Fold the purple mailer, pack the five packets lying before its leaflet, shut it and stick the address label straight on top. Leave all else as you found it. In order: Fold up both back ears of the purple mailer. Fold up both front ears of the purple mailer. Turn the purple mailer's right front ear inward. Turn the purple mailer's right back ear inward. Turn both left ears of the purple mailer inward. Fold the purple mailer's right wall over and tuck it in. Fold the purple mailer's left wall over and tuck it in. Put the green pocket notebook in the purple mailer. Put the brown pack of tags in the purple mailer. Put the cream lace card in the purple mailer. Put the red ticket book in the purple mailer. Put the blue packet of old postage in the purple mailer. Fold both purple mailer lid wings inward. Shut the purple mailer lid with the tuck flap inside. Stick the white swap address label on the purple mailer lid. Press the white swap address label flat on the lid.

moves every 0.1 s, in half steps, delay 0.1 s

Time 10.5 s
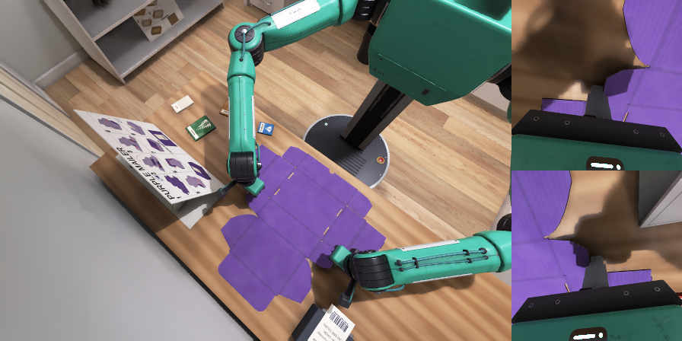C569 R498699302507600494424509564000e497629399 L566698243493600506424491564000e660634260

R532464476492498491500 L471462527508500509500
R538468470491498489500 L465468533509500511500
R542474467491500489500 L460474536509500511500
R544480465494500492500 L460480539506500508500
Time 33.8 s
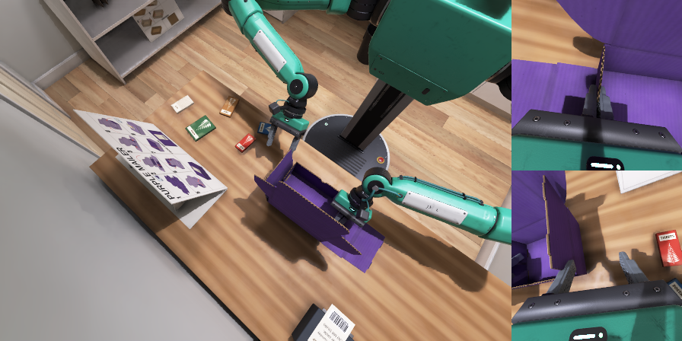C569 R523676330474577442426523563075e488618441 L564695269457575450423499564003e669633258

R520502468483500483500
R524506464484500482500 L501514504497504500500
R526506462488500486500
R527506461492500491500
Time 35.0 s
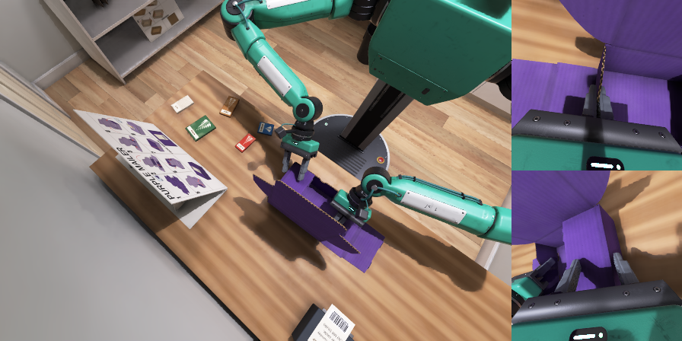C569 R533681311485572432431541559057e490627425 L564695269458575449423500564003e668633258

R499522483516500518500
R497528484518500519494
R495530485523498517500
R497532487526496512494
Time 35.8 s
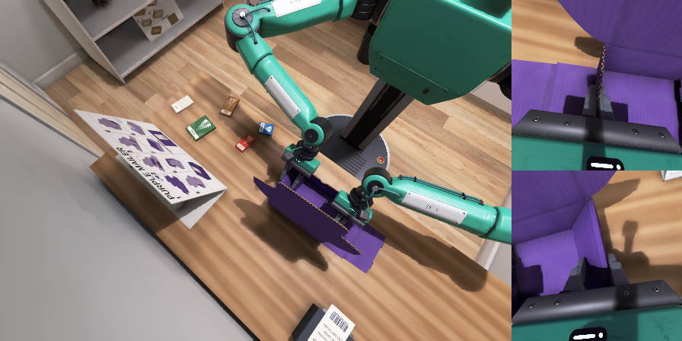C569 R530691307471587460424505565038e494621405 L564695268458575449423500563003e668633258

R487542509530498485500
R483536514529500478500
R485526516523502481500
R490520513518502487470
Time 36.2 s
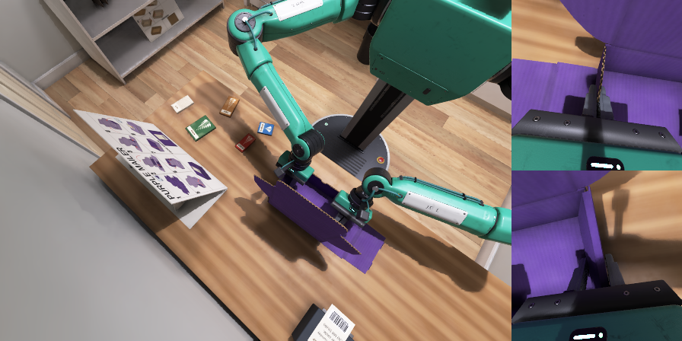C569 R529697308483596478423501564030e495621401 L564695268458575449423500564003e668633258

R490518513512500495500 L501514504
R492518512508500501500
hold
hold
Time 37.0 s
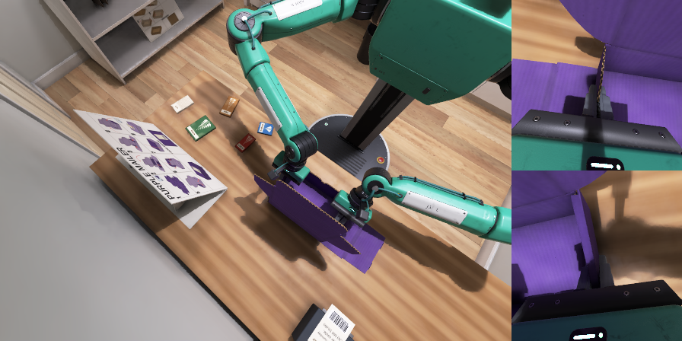C569 R528697310487598483423501564009e495621401 L564695268458575449423500564003e668633258

R503514485503496500500
R501508486
R499500498500500500476
R497500503
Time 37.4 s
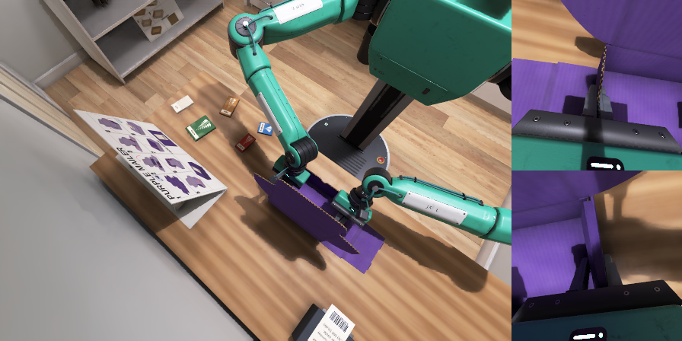C569 R528700307487598484422500562025e496622398 L564695269457575450424500565003e669633258

R498500504
R500500503
R498500504
R501500502
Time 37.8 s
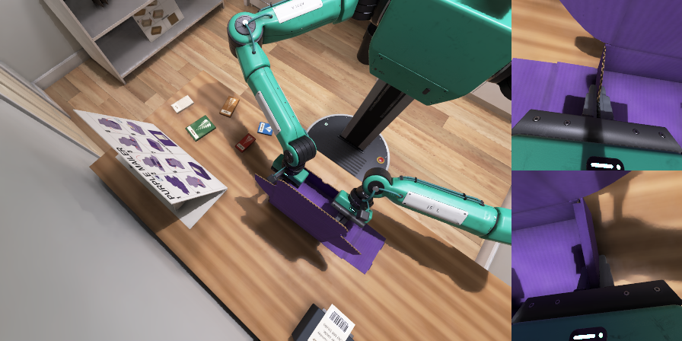C569 R527700308487598484422500563009e496622399 L564695268458575449423500564003e669633258

R503500500
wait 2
R500502497489498509508
R502504496480498517500
R502510496476498521500
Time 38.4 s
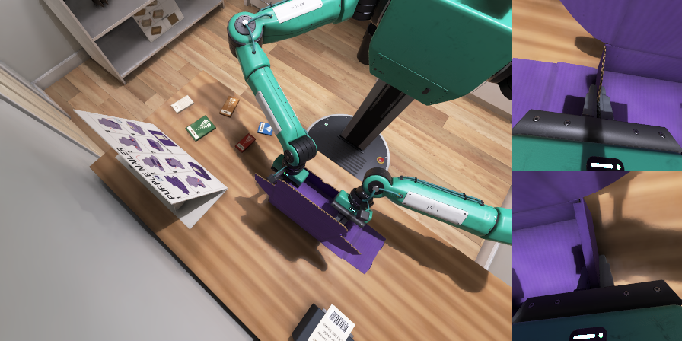C569 R527700308486597482422500563009e496622400 L564695268458575449423500564003e669633258

R503516497479498515500
R504518499485498510500
hold
hold
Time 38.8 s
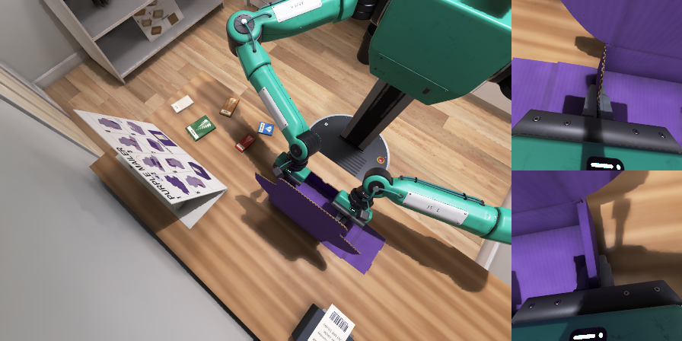C569 R526700307477593471422500563010e495623402 L564695268457575450424500565003e669633258

R502510499492500506500 L500506503497502503527
R499502498492504506490 L500494503e497494500
R497500497 L504462505498500501500e502476496
L507428505500498500500e503462495
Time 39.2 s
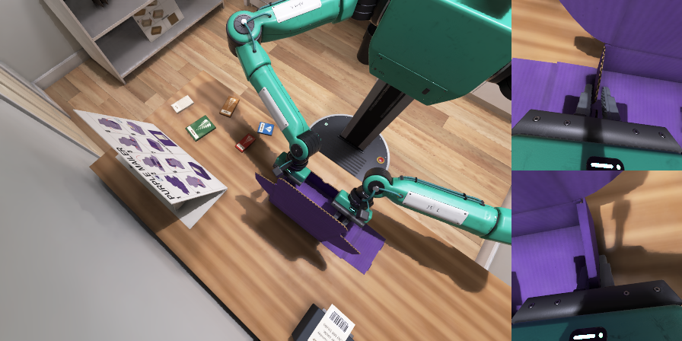C569 R526700307476593471423500564010e495623402 L564695269457575450424500565028e669632258

L508412504502498499500e508454494
R500502500497502503500 L514418504503500497500e513454494
L544450502505500496500
L578484502505500496500
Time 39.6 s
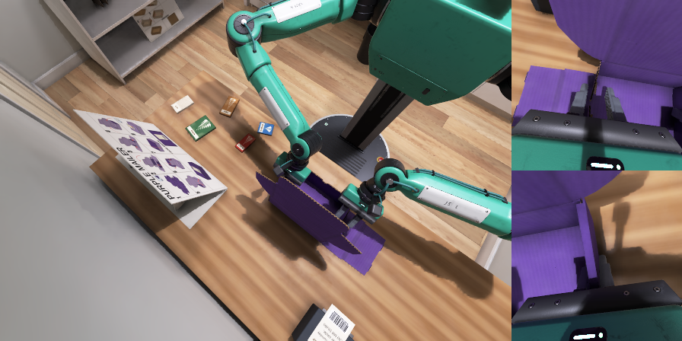C569 R526699307475592470423500564009e495623402 L566678269458576451424500565030e671623257

R500502500 L595504503503500497500
L596512508503500497470
R498502501496502501500 L591526514e579504504
R498504501493502498500 L584536518
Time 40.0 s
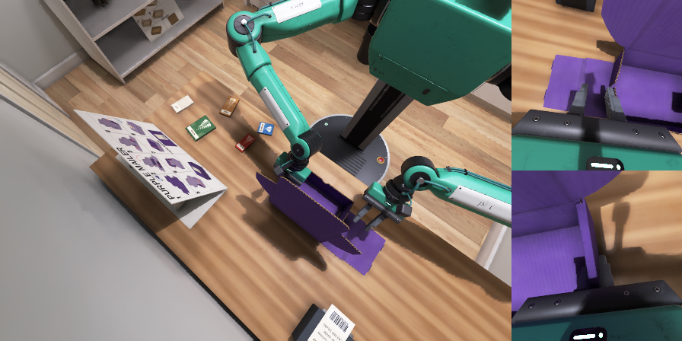C569 R526699307475592470423500564009e495623402 L584677270460578453424500565022e688622256

R498504501493502495500 L582542519
R498504501493500495500 L579544519
R498502501492500496500 L568546513
R498502501492500496500 L551546501
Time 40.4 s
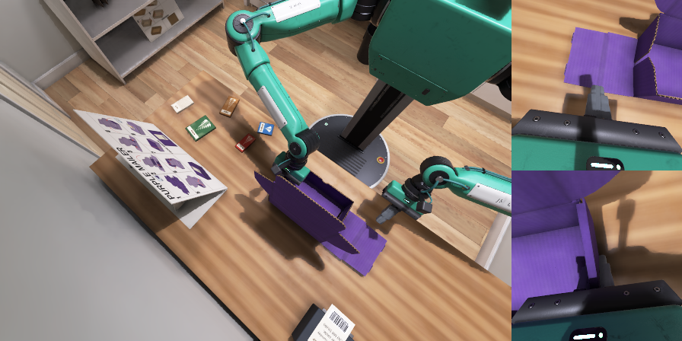C569 R526699307478592468424504564009e494624404 L602686274460579453424500565000e704625258

R498502501492500496500 L524542488
R498502501492500496500 L502536480
L496520485
L497506497
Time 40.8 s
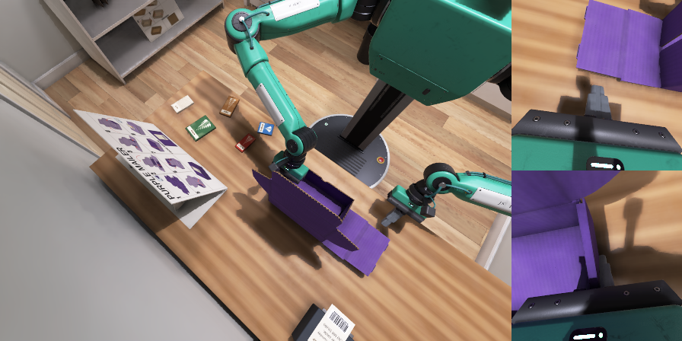C569 R526699307482592464424510564009e493625407 L608695272460579453424500565000e711629260

Le493494498
hold
L500498500
L497500497
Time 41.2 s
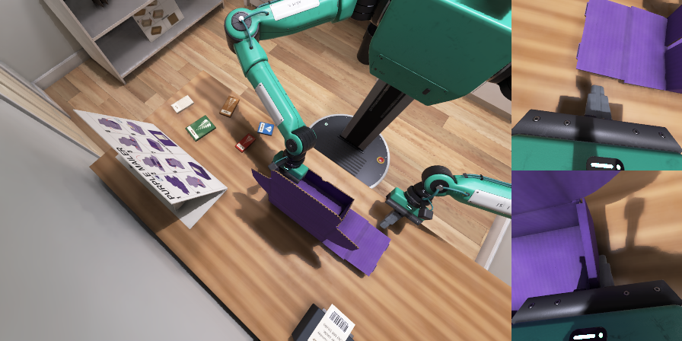C569 R526699307482591464424510564009e493624407 L608696271460579453424500565000e711629260

L482500479
R498502501497502503500 L469500463
R498504501500502506500 L475492471
R500504500501500507500 L491482487
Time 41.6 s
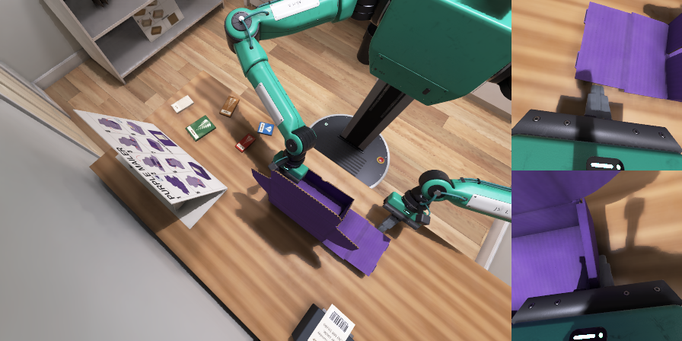C569 R526699307482591464424510564009e493624407 L604696267460579453424500565000e709629260

R502502499502496509500 L496470495
R503502500503496510500 L493464501
R501502502503496510500 L487462506e482480494
R501502502503496510500 L482462510501500502515
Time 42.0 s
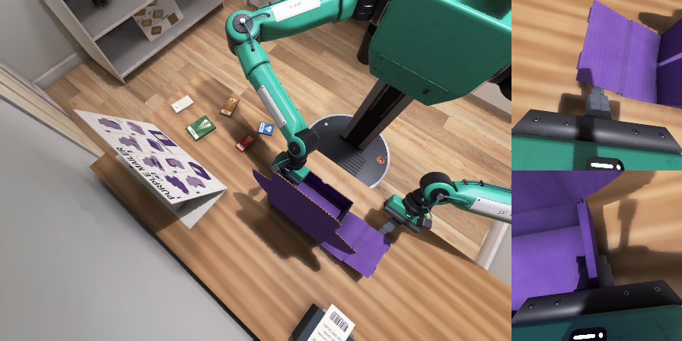C569 R526699307477592468425505566009e494624404 L602691265460579453424500565000e708627259

L479456513505500506500
R503502500500494506500 L476450515508500512528
L470450517510500515500
R503502500 L466456521513500515520
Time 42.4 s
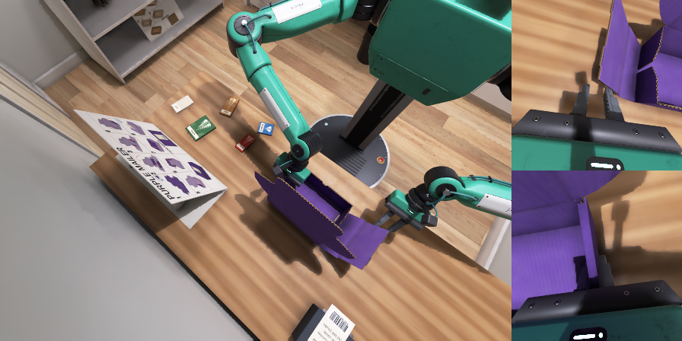C569 R525699307474592471426500567009e495623401 L598682267457579456424495564035e707623259

L460466521514500517500
L458476522516500518521
L463488521516500518500e490504498
L466496519514498520510
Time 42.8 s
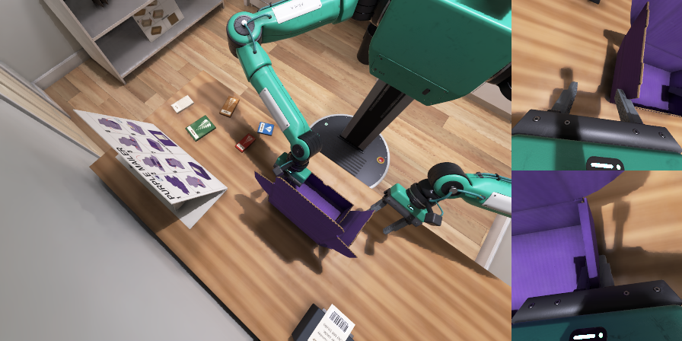C569 R526699306475592470425501566009e495623401 L591676271448577464425479563075e705622258

L465500517514498520500
L463504518516500518500
L460506521513500515500
L457506521509500511500
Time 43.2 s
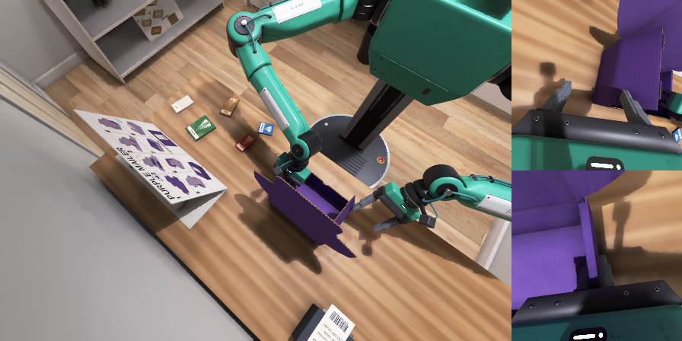C569 R526699306475592470425501566009e495623402 L583676274438573472429463560084e703625258

L457510518
L462512514500500503496
L468514512e462508496
L471514509500500500478
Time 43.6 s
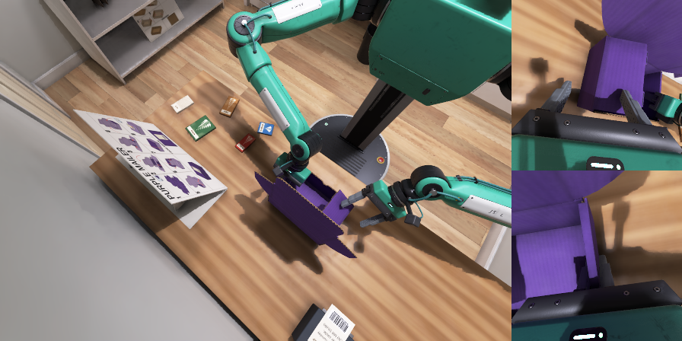C569 R526699306475592471425500566009e495623401 L575678278435571475431457558080e696629257

L470510507
L471512509497498497497
L475512505492500491500
L484516500487500485500
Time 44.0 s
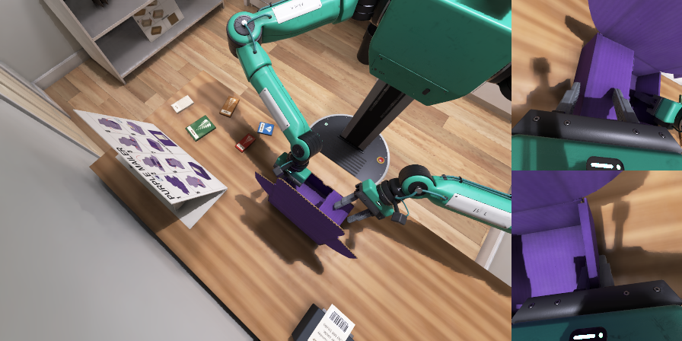C569 R526699306475592471424500566009e495623401 L569680279435571474431458558056e688630257

L487522498484500482500
L488526495483500480494
L488528492486502475500
L489530493492504472495e444484503
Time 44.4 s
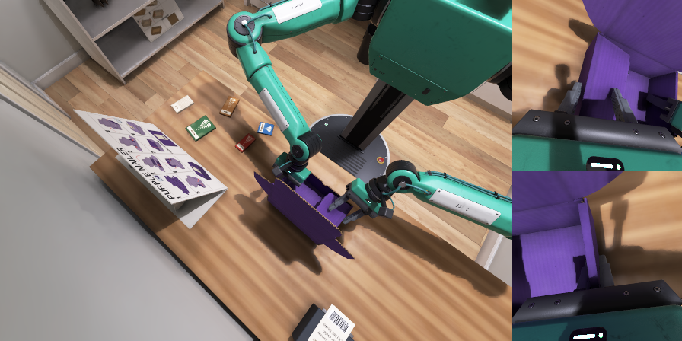C569 R525700307474593472425499566009e495623401 L566684278445576466426474562052e679629257

Re500498500 L494536492500504469500
L496540495506504466493
L500542497513504466500
L502544499518504466500
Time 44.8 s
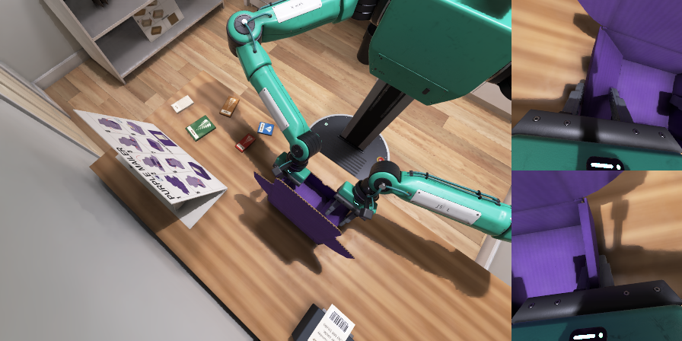C569 R525700307475593472425500566009e495622401 L565690276463586464423494564043e668625257

L503538497524502469500
L506528498526500475496
L510518494518500484500
L516512491509500492490
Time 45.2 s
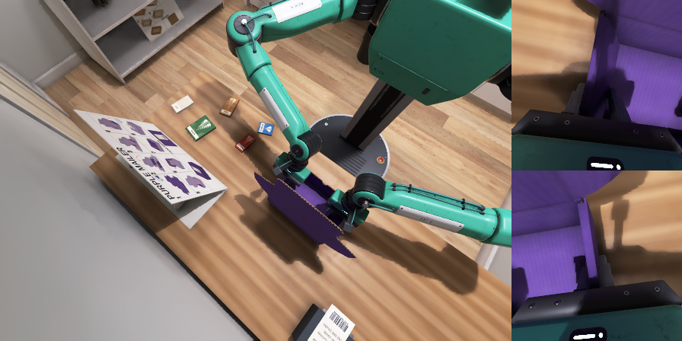C569 R526699307475592471424500565009e495622401 L566697275483596480424500565039e661626259

L516504491
L513502491
L512502492
L509502492497498497469
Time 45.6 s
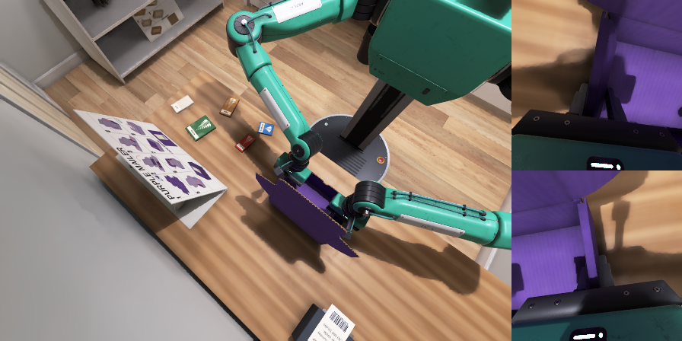C569 R526699306475592470424500565009e495622401 L567699275485598485424498565031e663627258

hold
hold
hold
hold
